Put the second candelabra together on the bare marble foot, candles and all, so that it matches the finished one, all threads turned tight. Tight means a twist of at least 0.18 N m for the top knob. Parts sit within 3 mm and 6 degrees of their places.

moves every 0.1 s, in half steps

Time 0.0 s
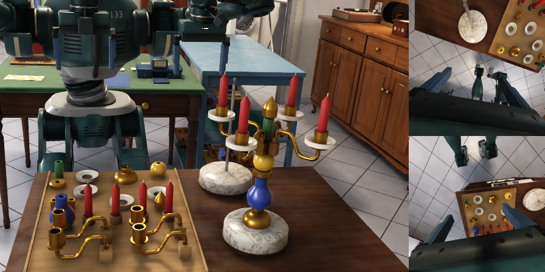C521 R435570523500600500596500529110e361528526 L501573542500600500404500471110e541531605

R500500500500500500460
R500496500503502501460 L500500507
R498488501507508503460 L499500520
R497480502515514504460 L500500542
R496478501521520505460 L502500562
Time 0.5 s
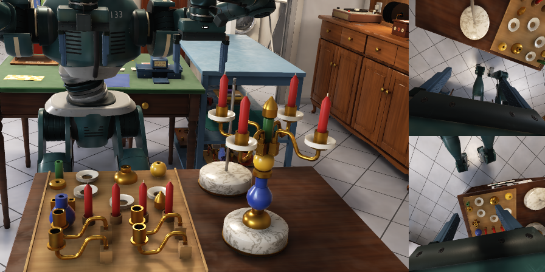C521 R434567523498600508598500522077e362527526 L501573548500600500404500471110e543532608

R493488497525524505460 L500500578
R491500494527526503468 L500500585
R488514489526526502500 L500500588e518520568
R487524485526526502500 L500500588e514520570
R485532481527526501500 L499500586
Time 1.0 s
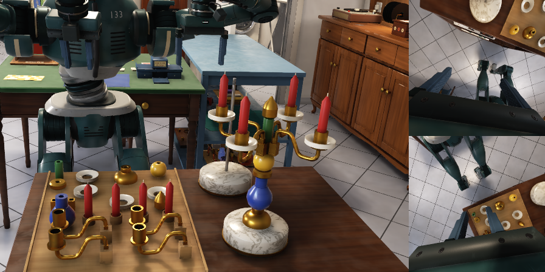C521 R431570520501595532600500497040e361532524 L501573571500600499404500471110e548537626

R486534480526526499500 L501500582
R486536480525526497500 L499500566
R486534480525526495500 L499500544
R488534479525526495500 L500500524
R488534479525526495500 L501500509
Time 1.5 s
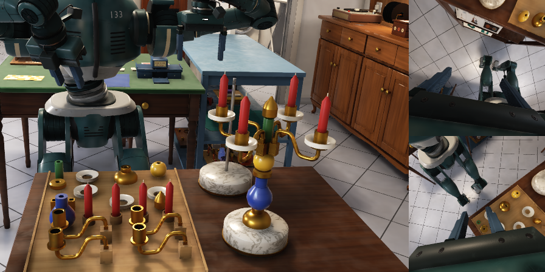C521 R428579515515584552596500473040e355543522 L502573584500600500404500471110e550544637

R488534479524526493500
R488532479525526490500 L500500500
R489532476524526489500
R490532475524524489500
R492526481519520489500e480522502
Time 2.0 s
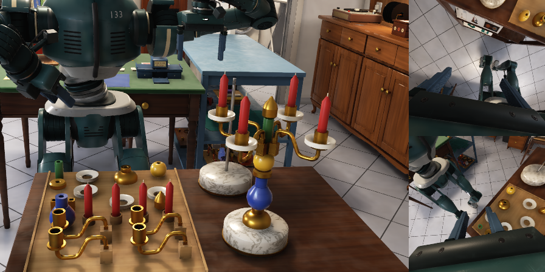C521 R424588509536568564587500451040e347554521 L502573584500600500404500471110e550544637

R494518487513516494500e481518504
R497508492507510495500e489510502
Re496504501 Le499498503
hold
hold
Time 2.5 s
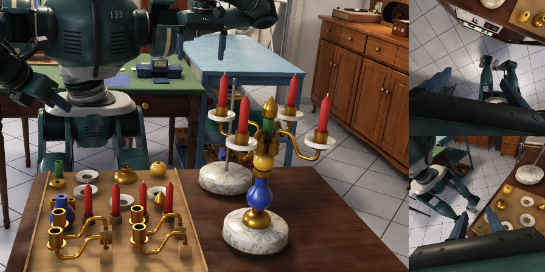C521 R424590508542564564584500446040e345556522 L502573584500600500404500471110e550543637

hold
R500502500
hold
R500500500 B500503499
B501508498
B502514496
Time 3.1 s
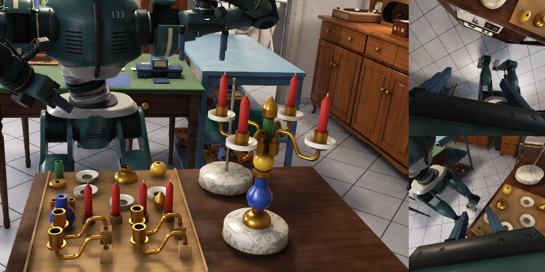C521 R425590508542564564584500445040e346556522 L503573584500600500404500471110e551543637

B503520494
B504524493
B504528492
B504531491
B505534490
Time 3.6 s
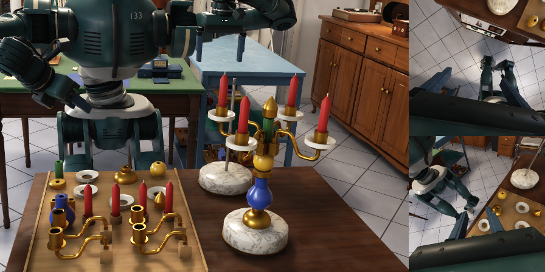C521 R436590510544564563582500443040e356556526 L517573584500600500403500474110e565543635

B505535489
B505536489
B505535490
B505534490
B505533490
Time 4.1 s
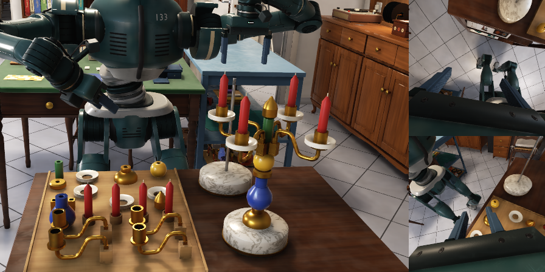C521 R451590512546564561580500440040e372556532 L534573583500600500402500478110e584543632

B505531491
B504527492
B503522493
B503518495
B502513497
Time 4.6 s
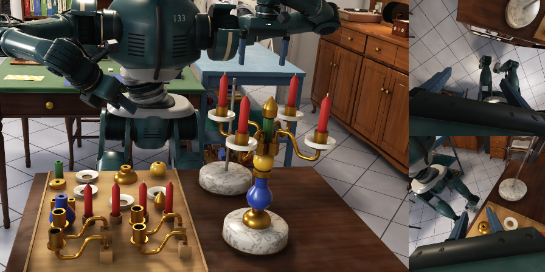C521 R461590513548564560578500438040e383556535 L546573582500600500402500481110e598543629

B501507498
hold
hold
hold
hold
hold
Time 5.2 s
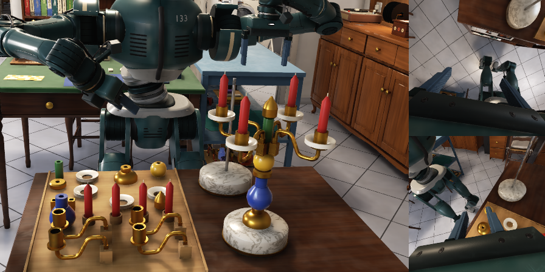C521 R462590513548564560578500438040e384556535 L547573581500600500402500481110e600543629

R500506500e500506500 L500506500e500506500
R500518500e500518500 L500518500e500518500
R500524500e500524500 L500524500e500524500
R500518500e500518500 L500518500e500518500
hold
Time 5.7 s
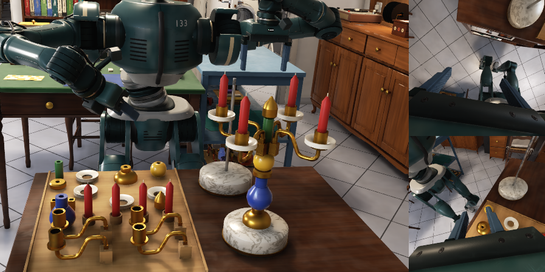C521 R462594513548564560578500438040e384560535 L547577581500600500402500481110e600547629

L500500500
hold
hold
R495510493
R489520488
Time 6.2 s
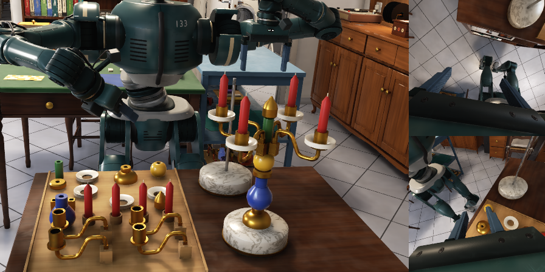C521 R461595512548564560578500437040e384561535 L547577581500600500402500481110e600547629

R481534479
R475544474
R479538476
R486526483
R493512493
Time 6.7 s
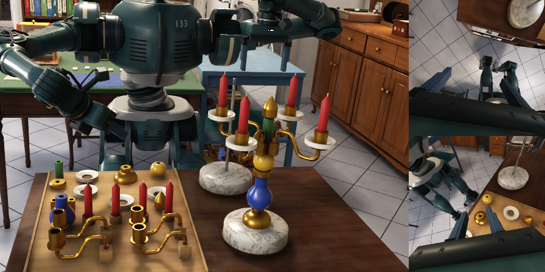C521 R456604507548564560578500438040e386565535 L547577581500600500402500481110e600547629

hold
hold
R500500500500502500500
hold
hold
hold
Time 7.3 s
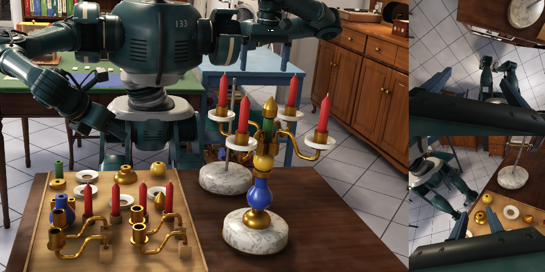C521 R456604507548564559578500437040e385565535 L547577581500600500402500481110e600547629

R501512502
R504530502
R507558507
R514578513
R516582520
